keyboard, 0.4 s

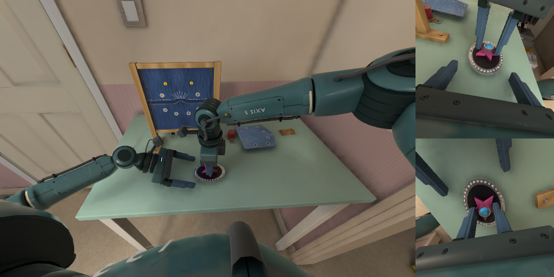R 7 396 304, 1 100 0, 7 0 100, 31. L -56 413 300, 92 40 6, 6 0 -100, 98. Base. Camera 433, 0 66 75, 100 0 0

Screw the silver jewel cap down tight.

R> q21
